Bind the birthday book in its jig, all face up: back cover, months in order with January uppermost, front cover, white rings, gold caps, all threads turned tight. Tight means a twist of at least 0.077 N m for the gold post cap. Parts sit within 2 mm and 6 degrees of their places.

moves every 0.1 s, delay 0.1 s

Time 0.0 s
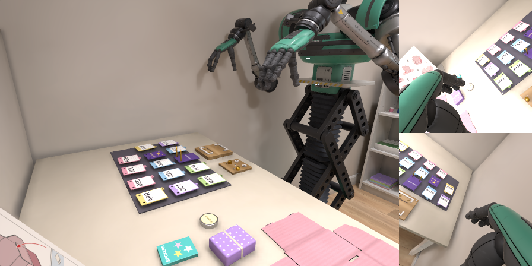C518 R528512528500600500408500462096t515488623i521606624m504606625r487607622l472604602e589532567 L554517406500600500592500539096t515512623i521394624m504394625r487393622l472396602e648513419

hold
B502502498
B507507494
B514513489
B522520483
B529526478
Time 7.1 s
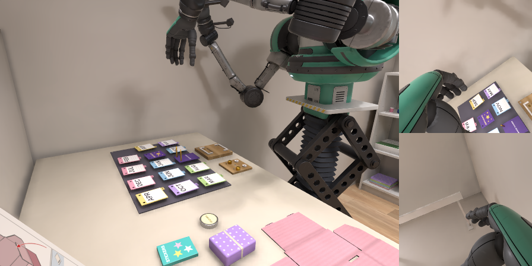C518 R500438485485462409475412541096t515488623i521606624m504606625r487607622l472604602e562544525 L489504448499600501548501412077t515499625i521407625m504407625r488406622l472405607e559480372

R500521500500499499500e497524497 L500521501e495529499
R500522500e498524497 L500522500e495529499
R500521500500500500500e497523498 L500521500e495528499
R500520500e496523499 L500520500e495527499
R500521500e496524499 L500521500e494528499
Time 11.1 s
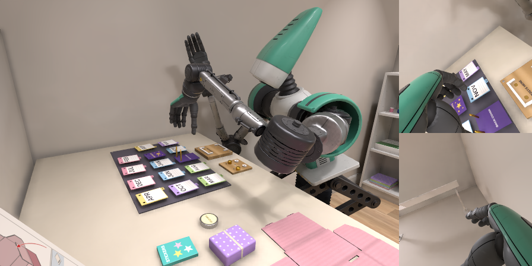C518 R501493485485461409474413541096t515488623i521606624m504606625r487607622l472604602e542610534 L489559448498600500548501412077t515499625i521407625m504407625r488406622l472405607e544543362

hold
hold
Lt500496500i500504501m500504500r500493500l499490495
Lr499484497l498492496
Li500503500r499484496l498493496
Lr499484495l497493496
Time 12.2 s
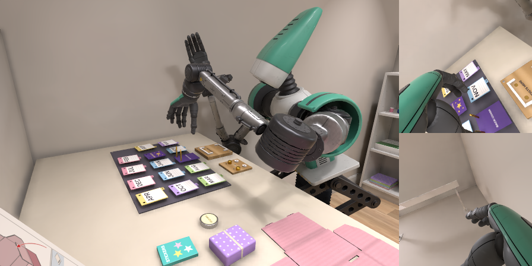C518 R501493485485461409474413541096t515488623i521606624m504606625r487607622l472604602e542610535 L489559448498600500548501412070t515496625i521411625m504411625r486378615l467387596e545542362

Lr500497499
hold
hold
L499506500
L497514499501500499500
L495526499
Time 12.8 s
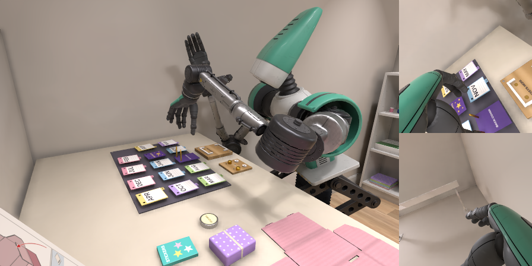C518 R501493485485461409474413541096t515488623i521606624m504606625r487607622l472604602e542610535 L489561448498600500548501412069t515495625i521411625m504411625r485373613l467387596e545542362

L494535499501500499500e503513496
L495541499e504514496
L498539499500500499500e504514496
L499530500
L500520500
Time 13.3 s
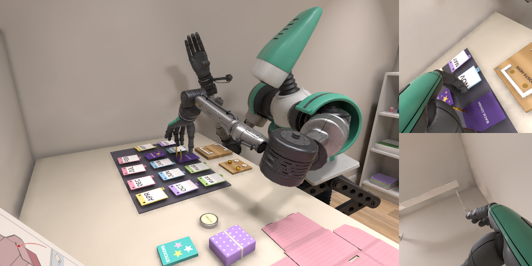C518 R501493485485461409474413541096t515488623i521606624m504606625r487607622l472604602e542610535 L487579448500600501548501412069t515495625i521411625m504411625r485373613l467387596e546549360

L500509500
hold
hold
hold
L501504500t500502500l500499499
L502509501501500500500
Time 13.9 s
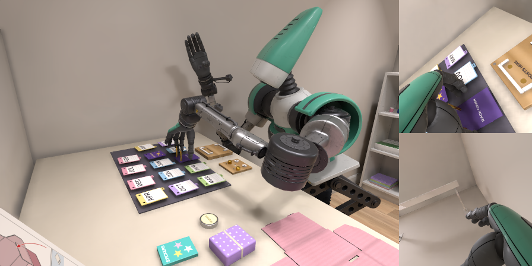C518 R501493485485461409474413541096t515488623i521606624m504606625r487607622l472604602e542610535 L487582448500600501548501412069t515495625i521411625m504411625r485373613l467387596e546551359

L503511500
L502510500t500501500l500499499
L500506500t500501500
L500503500l500499499
Ll500499499
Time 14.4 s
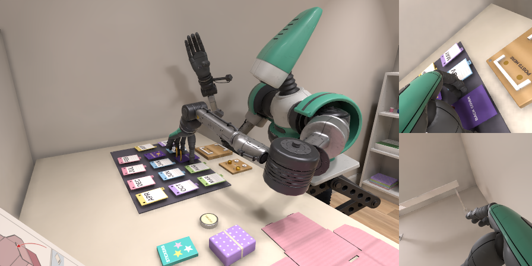C518 R501493485485461409474413541096t515488623i521606624m504606625r487607622l472604602e542610535 L488587448500600502548502412072t515498625i521411625m504411625r485373613l468389598e547553359

Ll500499499
Lt499494500i500503500m500503500l499499499
Ll499499500
Lt499494500i500503500m500503500
Lt500494500i500503500m500503500
Lt501494500i500503500
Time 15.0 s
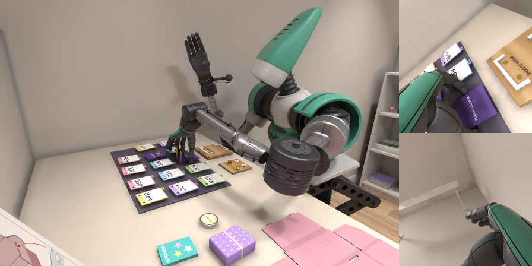C518 R501493485485461409474413541096t515488623i521606624m504606625r487607622l472604602e542610535 L488587448500600502548502412063t514492625i521414625m504414625r485373613l468390598e547553359

Lt501495500i500503500m500502500l500498499
Lt501496500m500502500
Lt500496500i500503500m500502500
Lt500495500i501503500m499502500
Lm499503500
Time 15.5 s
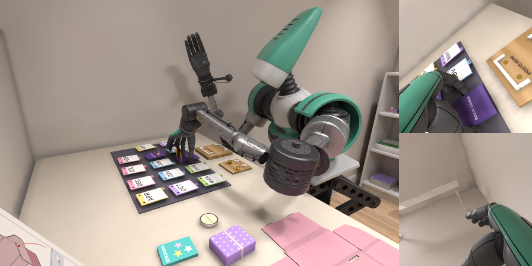C518 R501493485485461409474413541096t515488623i521606624m504606625r487607622l472604602e542610535 L488587448500600502548502412055t515487625i521417625m504416625r485373613l468389598e547553359

Lt500497500
hold
Lt499499499
L500499500
L500493500
L502487501
L509482507501500499500
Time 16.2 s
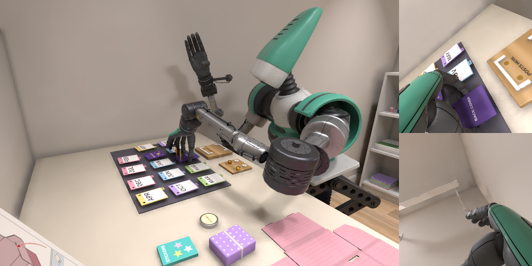C518 R501493485485461409474413541096t515488623i521606624m504606625r487607622l472604602e542610535 L488585448500600502548502412056t514488624i522418625m503418626r485373613l468389598e547553359

L517482513502500496500
L527486521503500494500
L533492526504500493500e496495503
L537494528504500492500e495496504
L537495527504500492500e495498505
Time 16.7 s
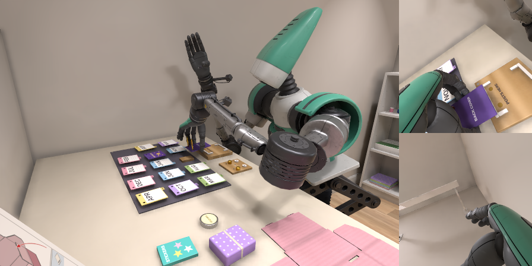C518 R501493485485461409474413541096t515488623i521606624m504606625r487607622l472604602e542610534 L500579457508599507549502413056t514489624i522418625m503418626r485373613l468389598e546551360

L533498525504500492500e495500506
L527503521504501493500
L517509513
L507513505
L501509501
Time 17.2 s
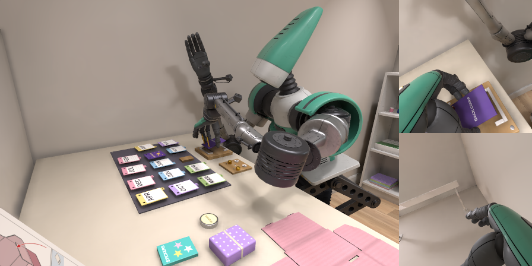C518 R501493485485461409474413541096t515488623i521606624m504606625r487607622l472604602e542610534 L514580468519597512548502412056t514489624i522418625m503418626r485373613l468389598e544551362

hold
hold
hold
L501500501500499501500
L501501501499498502500
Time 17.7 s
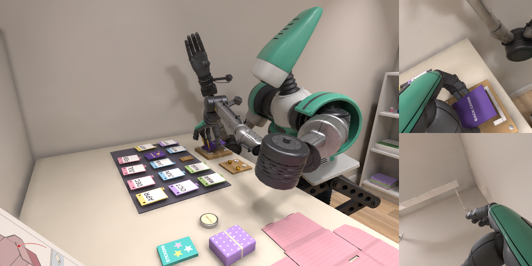C518 R501493485485461409474413541096t515488623i521606624m504606625r487607622l472604602e542610534 L513582468519597512548502412056t514489624i522418625m503418626r485373613l468389598e544552362

L501501501
L501502501
L501503500
L500503500
L500503500
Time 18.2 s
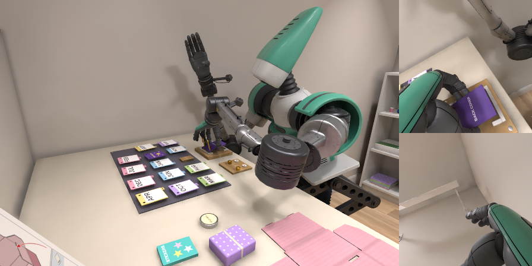C518 R501493485485461409474413541096t515488623i521606624m504606625r487607622l472604602e542610534 L514583468517598512550502413056t514489624i522418625m503418626r485373613l468389598e544552362

L500503500
L500502499
L499500499
hold
hold
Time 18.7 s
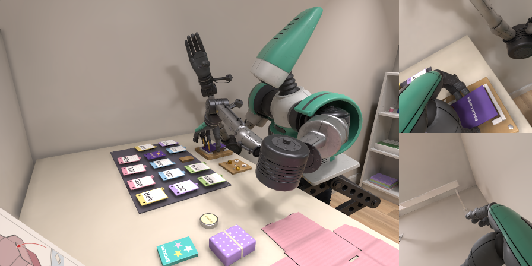C518 R501493485485461409474413541096t515488623i521606624m504606625r487607622l472604602e542610534 L513584468517598512550502413056t514489624i522418625m503418626r485373613l468389598e544553362

L500500500
hold
hold
L500498500502500498500
L500497500503500496500
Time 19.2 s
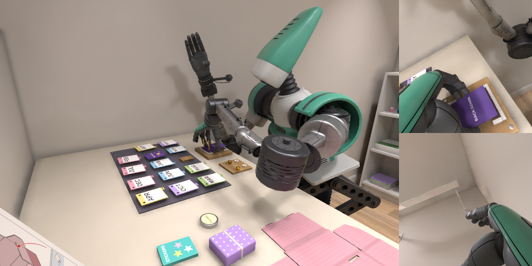C518 R501493485485461409474413541096t515488623i521606624m504606625r487607622l472604602e542610534 L513584468517598512549502413056t514489624i522418625m503418626r485373613l468389598e544553362

L500497500504500495500
L500497500503500495500
hold
hold
hold
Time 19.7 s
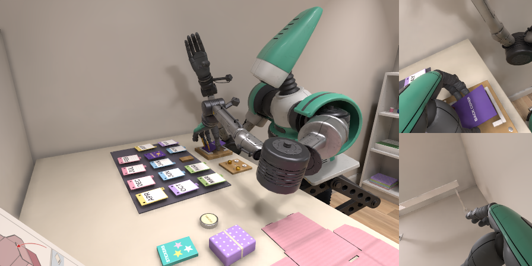C518 R501493485485461409474413541096t515488623i521606624m504606625r487607622l472604602e542610534 L513583468524596516550503413056t514489624i522418625m503418626r485373613l468389598e544554362

L501501501500501501500
L501502501499501503500
L501502500
L501502500498500503500
L500502500
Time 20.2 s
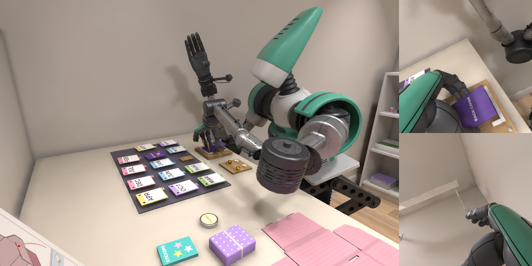C518 R501493485485461409474413541096t515488623i521606624m504606625r487607622l472604602e542610534 L514584468521597515549503413056t514489624i522418625m503418626r485373613l468389598e544554362

L500501500499500502500
hold
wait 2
L500500500
L499500499
hold
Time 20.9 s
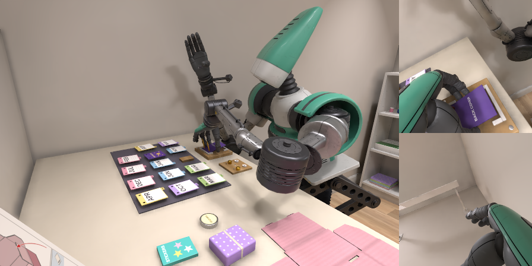C518 R501493485485461409474413541096t515488623i521606624m504606625r487607622l472604602e542610534 L513584468519597514549503413056t514489624i522418625m503418626r485373613l468389598e544554362

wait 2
Lt501505500i500497500m500497500
hold
Lt501505500
Lt500503500i500498500m500497500
Lt499501500
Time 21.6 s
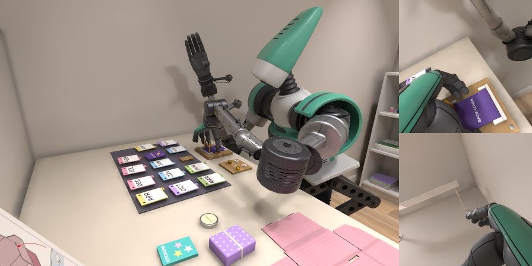C518 R501493485485461409474413541096t515488623i521606624m504606625r487607622l472604602e542610534 L513584468519597514549503413063t515493624i522415625m503416625r485373613l468389598e544554362

Lm500497500
hold
hold
Lm500501501
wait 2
L501495500m500501500
L501488500
L500477500e497487501
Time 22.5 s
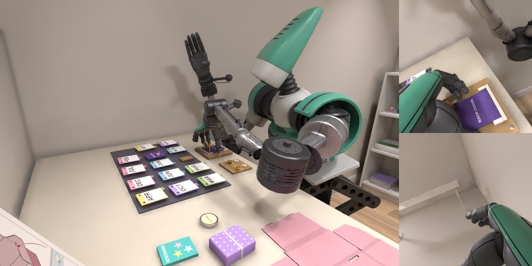C518 R501493485485461409474413541096t515488623i521606624m504606625r487607622l472604602e542610534 L513584468519597514549503413065t514494624i522414625m503414626r485373613l468389598e544554362

L500470501t501500500
L500473500i499499500
L501481500
L501490500
hold
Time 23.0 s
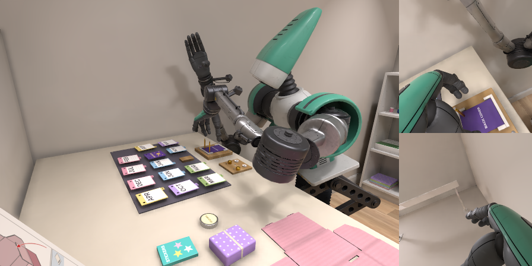C518 R501493485485461409474413541096t515488623i521606624m504606625r487607622l472604602e541610535 L513572468519597514549503413065t515494624i521413625m503414626r485373613l468389598e543548363

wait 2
Li500499500
Lt500504501i501494501m500497500r500508504l500501501
Lt500511500i502489501m501490500r501544508l502520509
Lt500515499i502485499m502484500r503579483l508554504
Lt500513498i502491499m503484499r504570454l511567475
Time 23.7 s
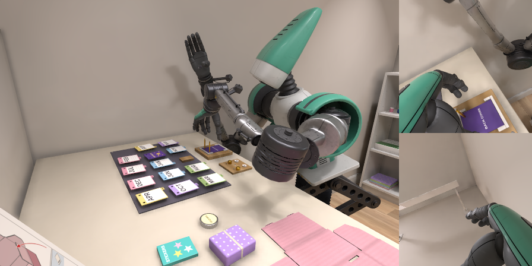C518 R501493485485461409474413541096t515488623i521606624m504606625r487607622l472604602e541610535 L513571468519597514549503413076t515499625i522406626m504410626r486390619l469395602e543548363

Li501493498r508535449l508544455
Lr502506473l505515462
Lr500501491l501501485
Lt501501500r500500497l501500494
hold
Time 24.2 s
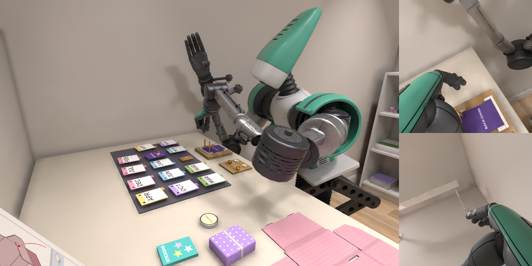C518 R501493485485461409474413541096t515488623i521606624m504606625r487607622l472604602e541610535 L513571468519597514549503413096t515512623i524394624m507394625r490459569l479462563e543548363

Ll500500498
hold
L499500499t500497501i500508501m500504500
L494500494500500501500t500491501i500513501m500509500l500499500
L488500487499500501500t500488501i500514501m500512500
L479501476499500502500t500488500i500506500m500512500
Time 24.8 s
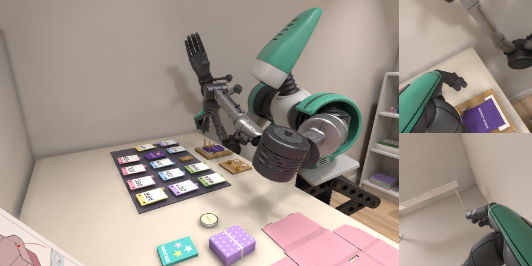C518 R501493485485461409474413541096t515488623i521606624m504606625r487607622l472604602e541610535 L512571467518597514549503413093t515509624i524402625m506399625r490459567l479461560e543548362

L472502468498500503500t499495500i500503500m500505500
L467503463498500503500t499498500i500502500e512502489
L466503462498500504500t500498500i500501500m500501500
L466502461498500504500
L466502461498501504500
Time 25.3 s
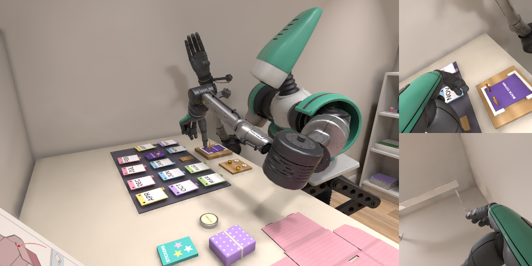C518 R501493485485461409475413541096t515488623i521606624m504606625r487607622l472604602e542610535 L498573451514598511549503413073t515498624i524410625m506409625r490459567l479461560e548550358

L465502461498501503500m500501500
L465503462498500503500
L466503462497500504500e500498500
L466503462497500504500
L466502461497500504500
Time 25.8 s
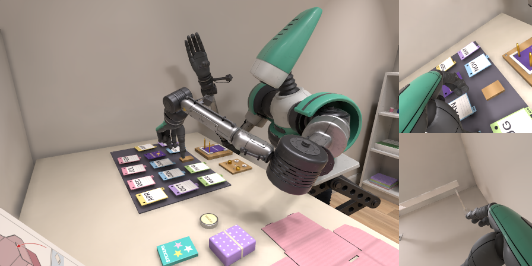C518 R501493485485461409474413541096t515488623i521606624m504606625r487607622l472604602e542610535 L480574430508599508548503412071t515496624i524410625m506410625r490459567l479461560e549551357

L466502462498500504500
L466502462498500504500
L466503463498500504500
L468505464498500504500
L472508469498500504500
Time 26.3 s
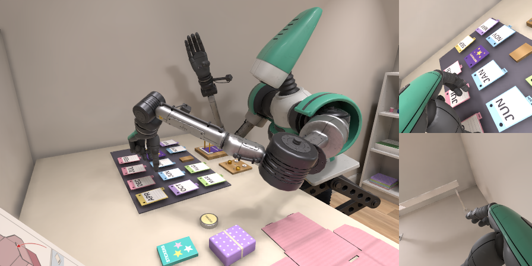C518 R501493485485461409474413541096t515488623i521606624m504606625r487607622l472604602e542610535 L462576410502600504547503412071t515496624i524410625m506410625r490459567l479461560e545551360

L482512480e493499507
L492514492e498501502
L498509498499500501500
hold
hold
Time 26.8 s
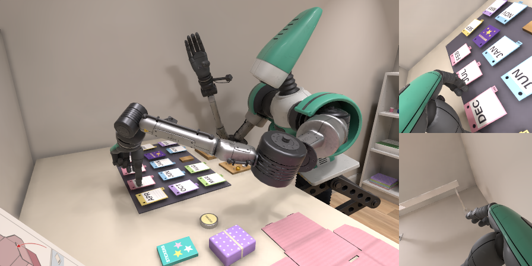C518 R501493485485461409474413541096t515488623i521606624m504606625r487607622l472604602e542610535 L453582401499600503547503412071t515496624i524410625m506410625r490459567l479461560e542552363

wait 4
L501499500
hold
hold
L500500500t500499500i500501500
L499505500500500499500t500498500m500501500
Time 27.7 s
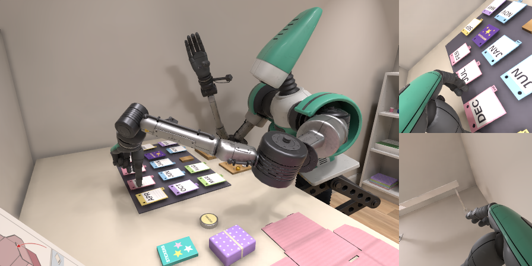C518 R501493485485461409474413541096t515488623i521606624m504606625r487607622l472604602e542610535 L453582401498600502547503412071t515496624i524410625m506410625r490459567l479461560e543552363

L499510500t500494500i500503500m500503500r500500498l500500498
L499513500499500499500t500497500m500502500r500500499l500501500
L500512500t500497500i500502500
L500508500t499500500i500501500m500502500l500500501
Li500501500
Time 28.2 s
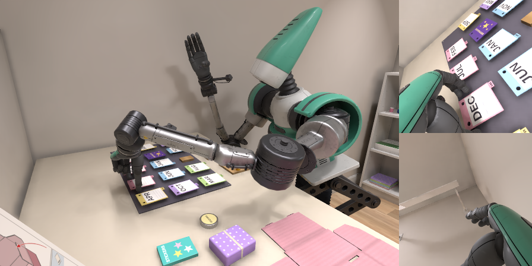C518 R501493485485461409474413541096t515488623i521606624m504606625r487607622l472604602e542610535 L453587401500600501547501412064t515492624i524413625m506412625r490459566l478461560e542553364

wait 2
Lt500495500i500505500m500505500
hold
Lt500495500i500505500m500505500
Li500502500m500501500l501500499
Lt501496500m500501500r500500498l501500498
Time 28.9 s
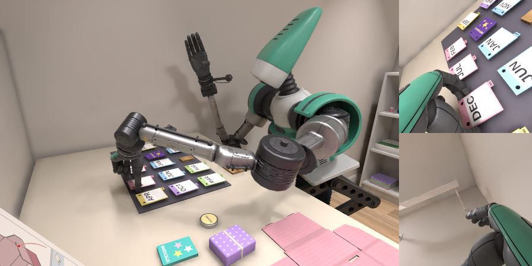C518 R501493485485461409474413541096t515488623i521606624m504606625r487607622l472604602e542610535 L453587401500600501547501412054t515488624i524419625m506419625r490459566l478461560e542554364

Lt501495500i500502500m500502500r500500497l501500497
L500496500
L501491500t500496500i500503500r500500497l500499498
L501486500r500499498
L500485500l500499499
L500488500
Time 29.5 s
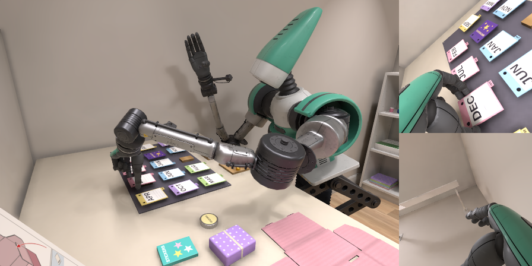C518 R501493485485461409474413541096t515488623i521606624m504606625r487607622l472604602e542610535 L453584401500600501547501412053t515487625i524419625m506419625r490459561l479460556e542553364

hold
hold
hold
hold
L506498507
L513496515
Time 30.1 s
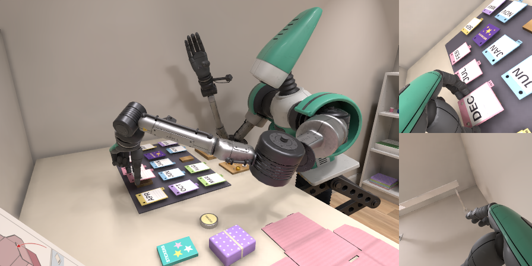C518 R501493485485461409474413541096t515488623i521606624m504606625r487607622l472604602e542610535 L453581401500600501547501412053t515487625i524419625m506419625r490459561l479460555e542552364

L523493526
L531492534e515498485
L536491540
L537490542
L537490542
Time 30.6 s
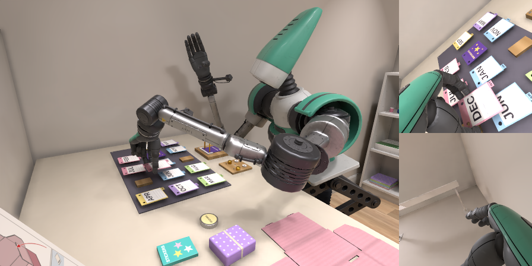C518 R501493485485461409474413541096t515488623i521606624m504606625r487607622l472604602e542610535 L465578415499600501547501412053t515487625i524419625m506419625r490459561l479460555e548551358

R500500500 L537490542
L537490541e504494497
L537490542e500492500
L537491542501500499500e497493502
L537492542e494494505
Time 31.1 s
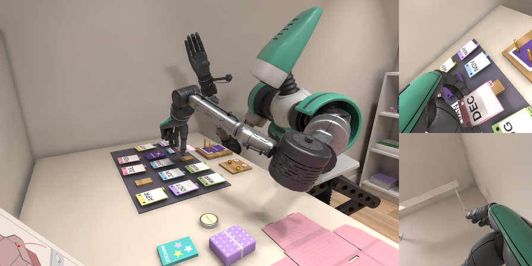C518 R501493485485461409474413541096t515488623i521606624m504606625r487607622l472604602e542610535 L484573436499600501547502412053t515487625i524419625m506419625r490459561l479460555e550549356

L536494542
L536496542
L536500541
L532502537
L523507526
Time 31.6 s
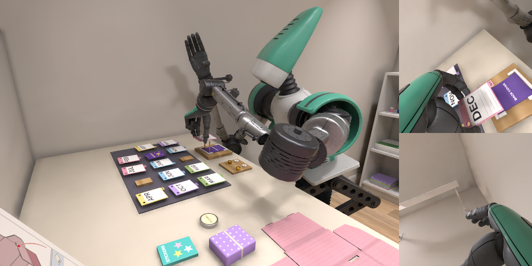C518 R501493485485461409474413541096t515488623i521606624m504606625r487607622l472604602e542610535 L503571458500600502547502412053t515487625i524419625m506419625r490459561l479460555e545546361

L513511514
L505509505
hold
hold
L500499500
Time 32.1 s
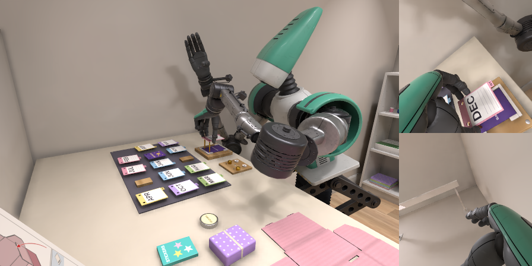C518 R501493485485461409474413541096t515488623i521606624m504606625r487607622l472604602e542610535 L509574466500600502547502412053t515487625i524419625m506419625r490459561l479460555e542547364

hold
L500503500500499501500
L501507500e502499498
L501510500500499501500
L501511500499500502500
L501513500498500504500
L501514501497500505500
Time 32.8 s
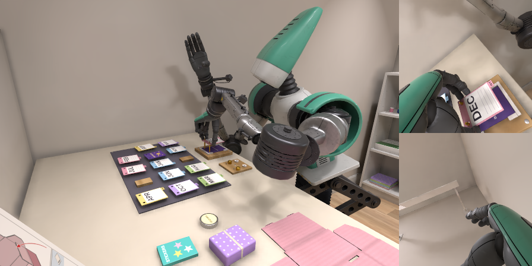C518 R501493485485461409474413541096t515488623i521606624m504606625r487607622l472604602e542610535 L510578466498600502548503412053t515487625i524419625m506419625r490459561l479460555e543547363

L501512501497500505500
L501509501497500505500
L501505500
L501502500
hold
